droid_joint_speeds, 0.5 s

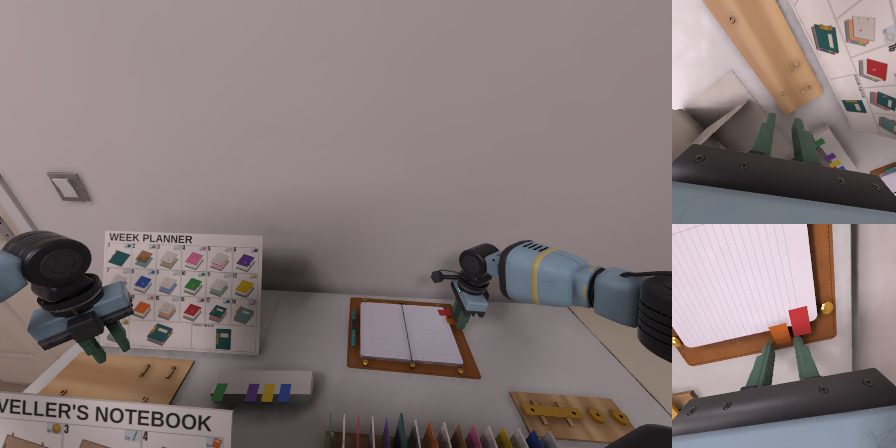R joints 95 60 -96 69 90 -69 -58, 521 -504 22, 1 1 -100, 92 -39 0, 27. L joints 118 41 -103 83 96 -82 62, 567 277 174, 0 0 -100, 37 -93 0, 24. Torso joints 456. Base. Camera 170 -28 598, 83 -27 -49, -31 -95 0

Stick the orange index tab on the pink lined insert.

[0.05, -0.01, -0.11, -0.02, 0.05, 0.06, -0.01, 0.75, 0.01, 0.00, 0.00, 0.00, 0.00, 0.00, 0.00, 0.78, -0.002, 0.000, 0.000, 0.000]
